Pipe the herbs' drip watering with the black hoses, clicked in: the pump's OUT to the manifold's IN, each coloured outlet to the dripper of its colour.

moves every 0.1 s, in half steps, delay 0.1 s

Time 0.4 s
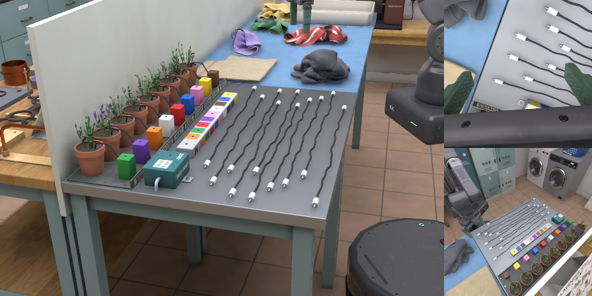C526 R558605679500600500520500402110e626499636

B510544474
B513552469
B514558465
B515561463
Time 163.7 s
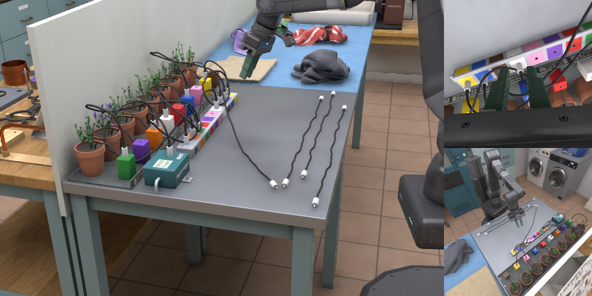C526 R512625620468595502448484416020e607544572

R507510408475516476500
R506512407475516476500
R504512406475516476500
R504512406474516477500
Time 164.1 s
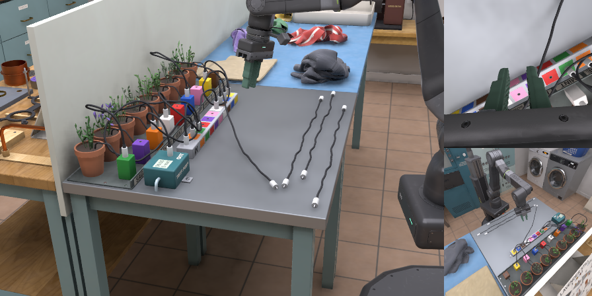C526 R513627600485598487435480426020e603546569

R506512407474516477500
R506510407475516476500
R505508409475516476500
R506508407474514477500
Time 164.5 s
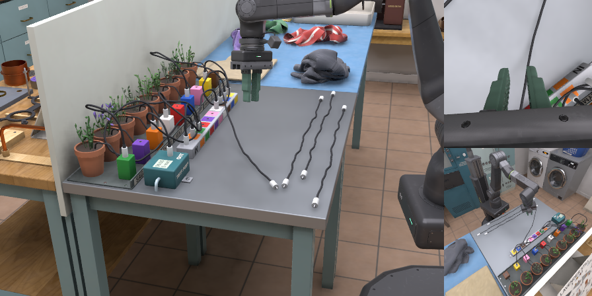C526 R514630579500596470423481439020e598548566

R506510407474516477500
R508516411474516477500
R510522415474516477500
R512528419475516476500
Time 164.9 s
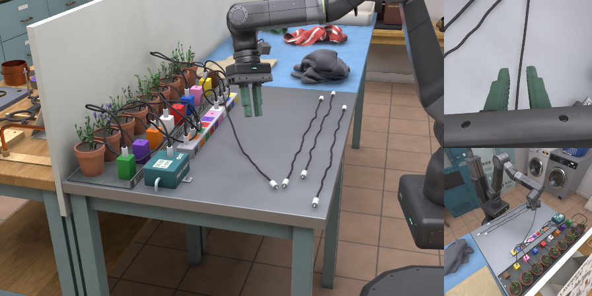C526 R515634557512586450413486454020e593550564

R514534423475516476500
R519542426474516477500
R521548430474516477500
R520546436478514480500
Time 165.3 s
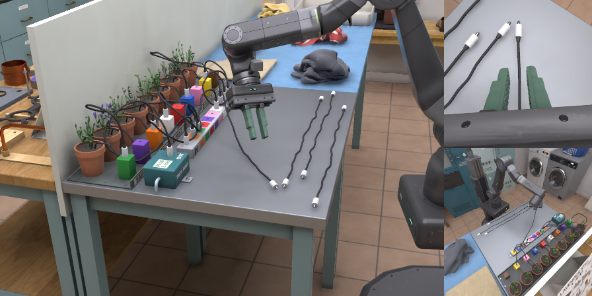C526 R518641543519574436407493465020e587554562

R519544440482512483500
R515532457490508490500
R508514481
hold
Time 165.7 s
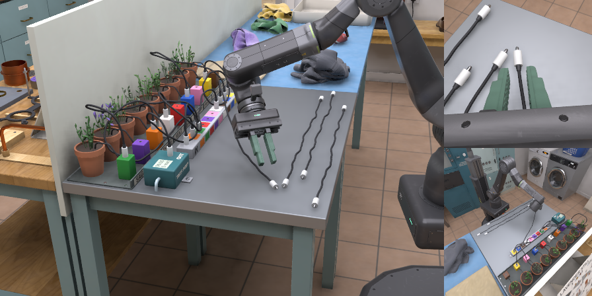C526 R522650532521564427404500472020e584556561

hold
hold
hold
R505514475500498500500
R510530454500496500500
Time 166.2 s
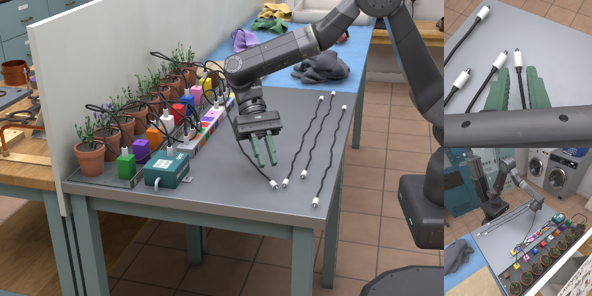C526 R522651530521564427404500472020e583556560

R513536453500496500500
R510530471
R507520486
R503510495
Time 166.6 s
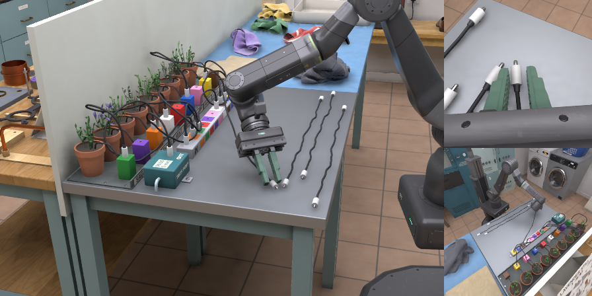C526 R524658522523564427404500470020e581558557

hold
R502502501500500500480
hold
hold
R500502500500500500500
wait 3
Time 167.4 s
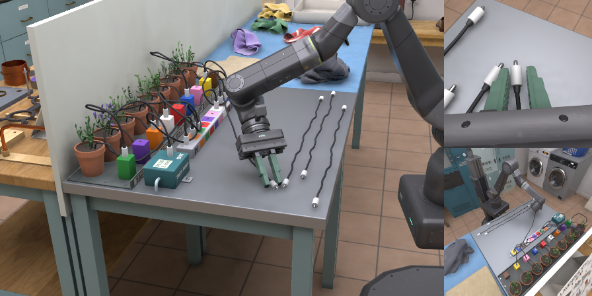C526 R524658522523564426405500470020e580558557

hold
hold
hold
R501464513505496506500
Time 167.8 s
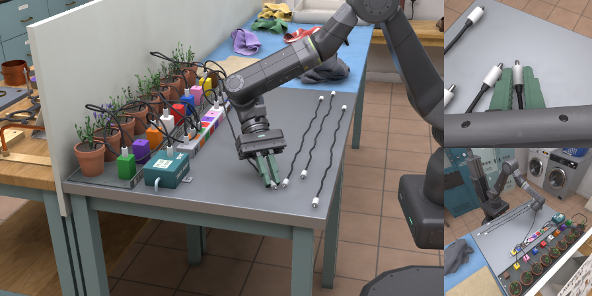C526 R523658522523564427404500470012e580558557

R497430529514492512500
R497426561518490517500
R495448589518488517500
R492460604518488517500
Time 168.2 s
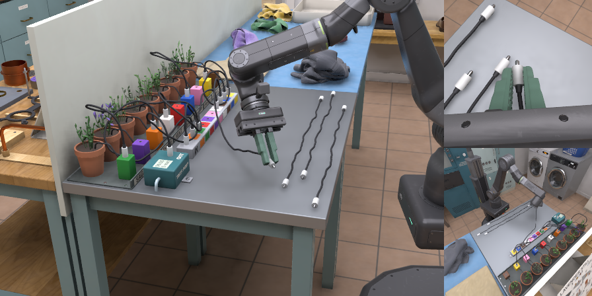C526 R522645535520574436407493463012e590552559

R491462605519488518500
R492460604518488520500
R492460604518488520500
R492462606519488518500
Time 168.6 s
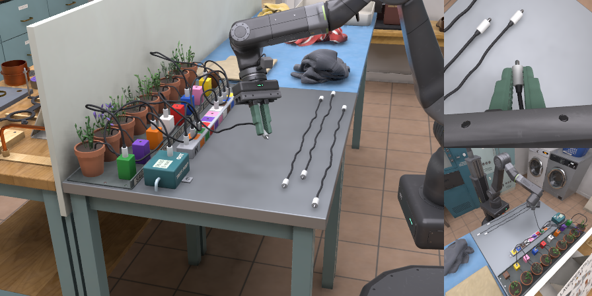C526 R520636558514584448412486454012e595549565

R492464606519488518500
R491468605519488518500
R490470607521488519500
R490474607519488518500
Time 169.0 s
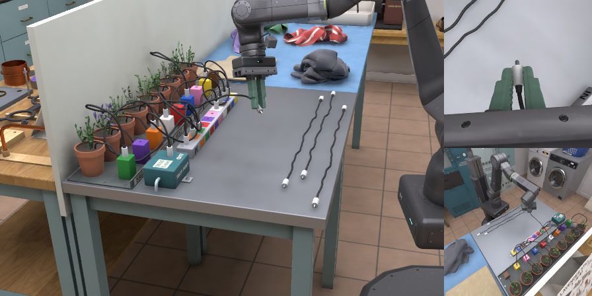C526 R518629581506592462419481444012e597548570

R491476608519488518500
R491480608519488518500
R489482609519488518500
R489486609519488518500
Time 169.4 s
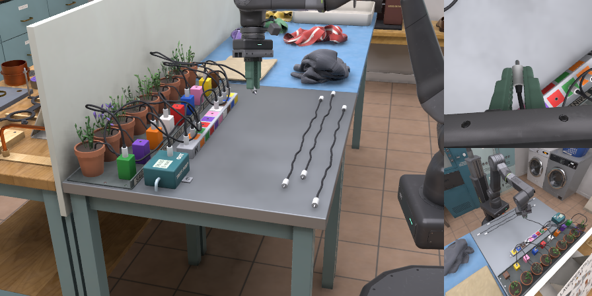C526 R515625605496597475428479434012e597549576

R490488610519490518500
R489490611518490520500
R489492611518488520500
R489492611519488518500
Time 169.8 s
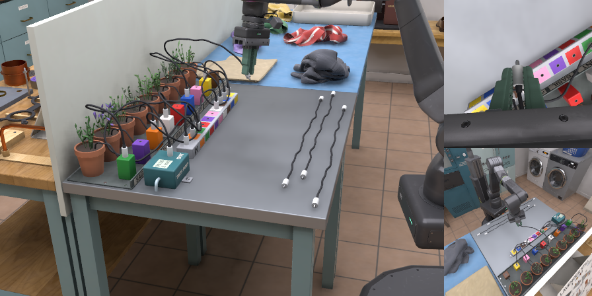C526 R512623630484598487437479425012e596551583

R490492610519490518500
R490492610519490518500
R489492611519488518500
R487492610519488518500
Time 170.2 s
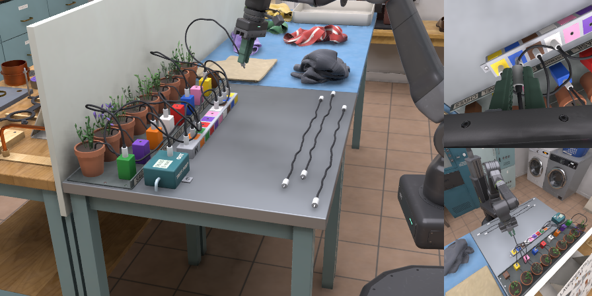C526 R510621654472596498446482417012e594556592

R489492609518490520500
R489490609518490520500
R489490609519488518500
R485496604519488518500
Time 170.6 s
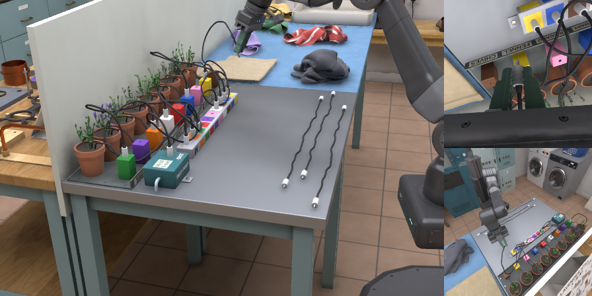C526 R507620679459591507456487411012e591562604

R479504595518490520500
R465520576518490520500
R452538557519490518500
R437556539519490518500
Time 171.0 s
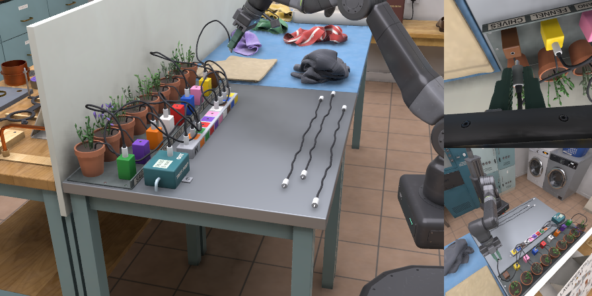C526 R499624697446583515465494407012e587572613

R431564526518490517500
R442558514513492513500
R461542507507496507500
R482520502
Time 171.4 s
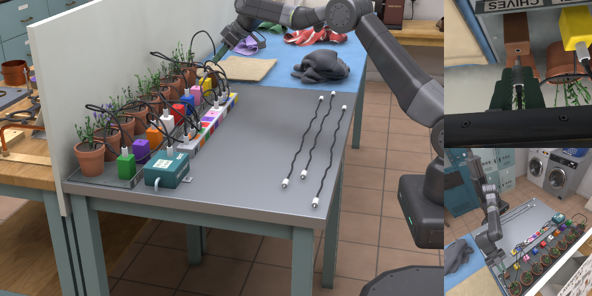C526 R487637701438576519471500404012e581580617

hold
R501498496
hold
hold
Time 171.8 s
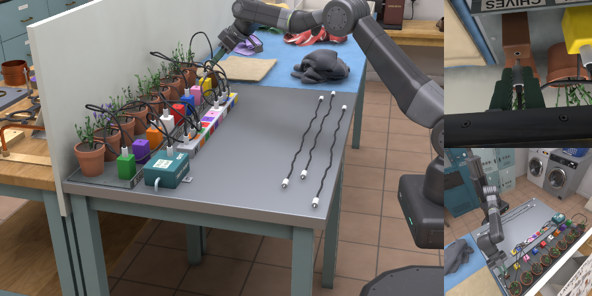C526 R486638701438576519471500404012e580581617

hold
R504504498501500503500
R505510496
R505512496500500500500
R502514497499500497500
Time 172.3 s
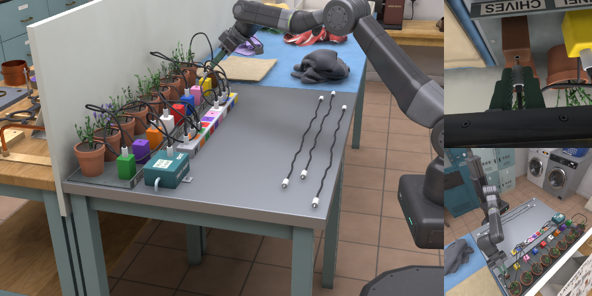C526 R486639701437575519471500404012e581581617

R502522497498500496500
R502534497499500494500
R501546498497500493500
R499554497495500489500
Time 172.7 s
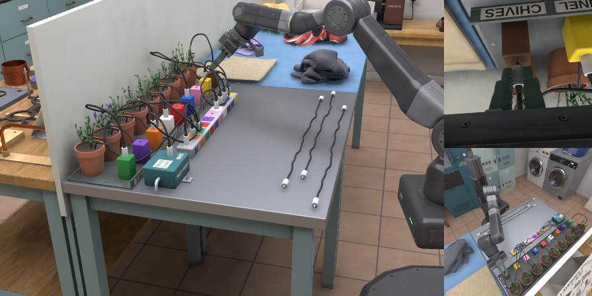C526 R486641701437575520471501404012e580581618

R499556497
hold
R502542497
R505538496496500492500
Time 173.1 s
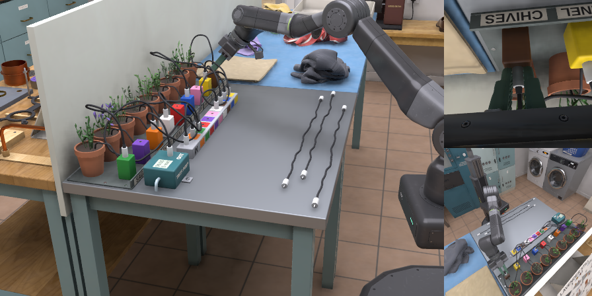C526 R486643701438576520470501404012e580582618

R508536496
R506532495495498494500
R505514496497498498500
R502496497499500502500
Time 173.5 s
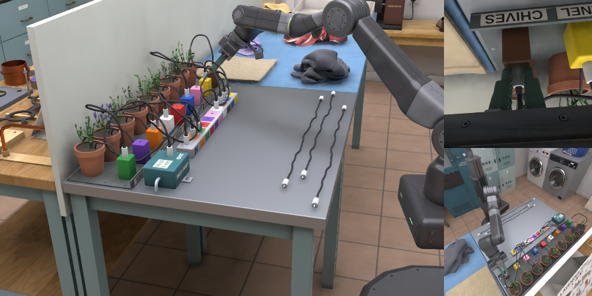C526 R486643701437575520471500404012e580582618

R502492497499500502500
hold
hold
R502490497502500501511
hold
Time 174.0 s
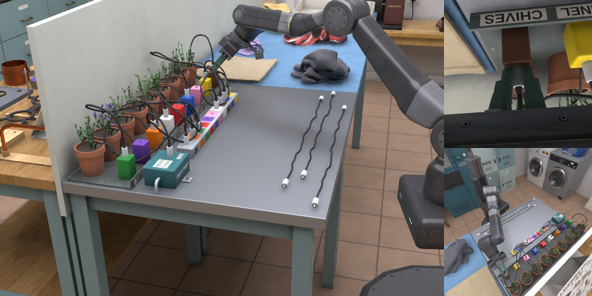C526 R486643701437575519471500404012e581581617

hold
hold
hold
hold
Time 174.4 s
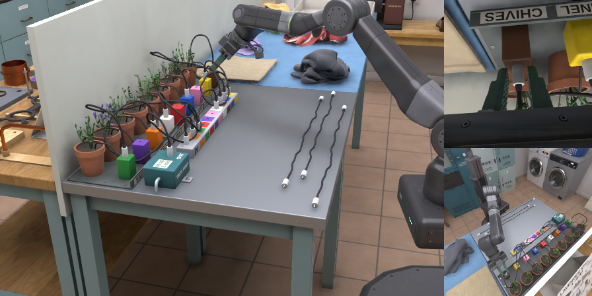C526 R486641701436575520471501404023e581580617

R516488494
R545454484499498497500
R565434476504492491500
R567438473511484481497
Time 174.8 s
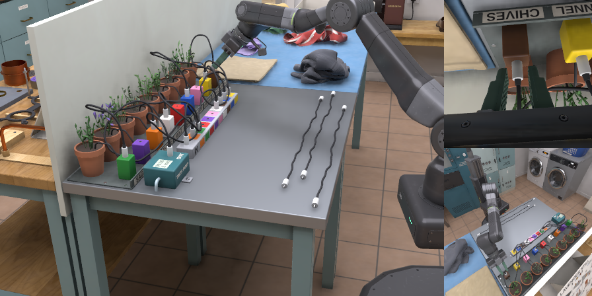C526 R492635699437576519472501404023e587573614

R562452470514480473500
R561458467513480470500
R560466461514480473500
R561478454514478473500
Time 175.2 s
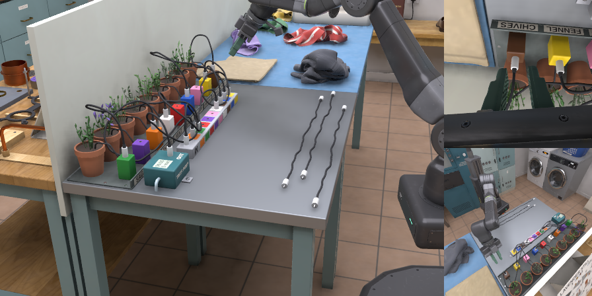C526 R506625693450584519487515402020e593563607

R558488448515478471500
R557498442513480470500
R555506438515480471500
R556510436515480471500
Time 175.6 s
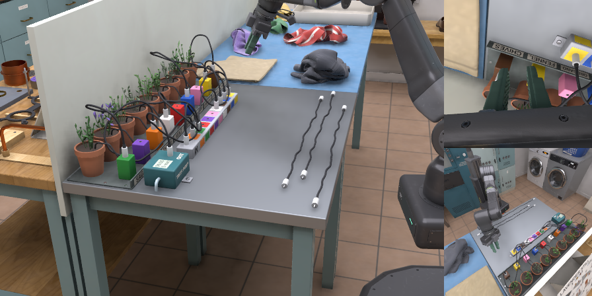C526 R518624681465591522507526404020e599555597

R554510435515480471500
R554510435512480472500
R556510436512478472500
R556508436515478471500
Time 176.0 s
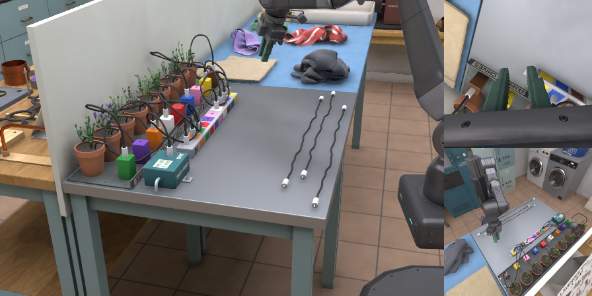C526 R530626668481594527528532410020e605548586

R556508436515480471500
R553508437514480473500
R553508437514480473500
R553508437512480472500
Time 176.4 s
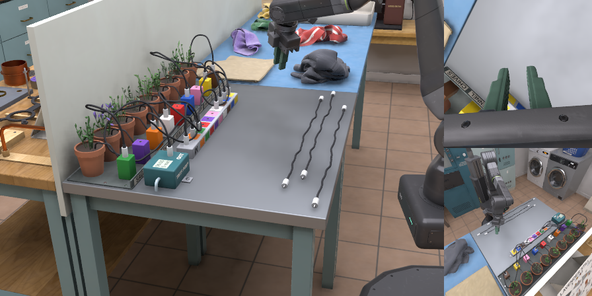C526 R542628654495593536549533420020e613543577

R555508438513480470500
R555508438515480471500
R552510441514480473500
R550512452514480473500
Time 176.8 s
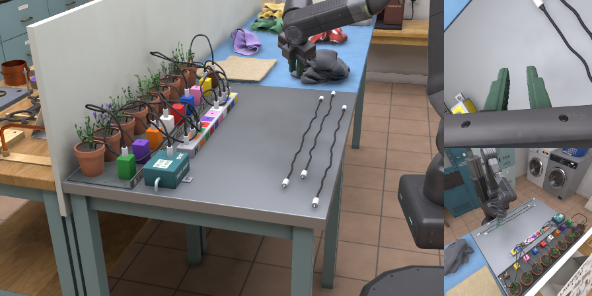C526 R554630641509588546567529432020e620540569

R546516468512480472500
R542524488512480472500
R535532509514478473500
R531536529515478471500
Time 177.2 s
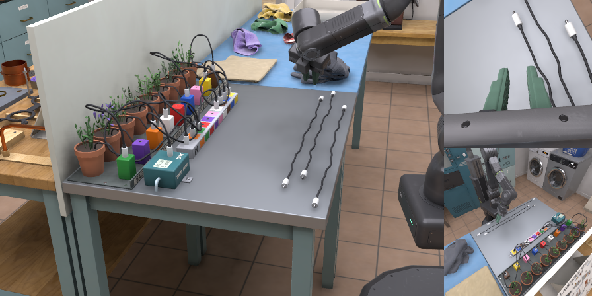C526 R563635636518580557582519446020e620540567

R528542544515480471500
R526546554514480473500
R522546556511482476500
R520542555510486482500
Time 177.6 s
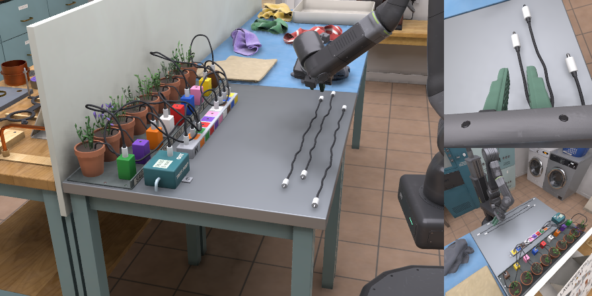C526 R569644646524569568592506462020e611543574

R516530540506490487500
R508514517
hold
hold
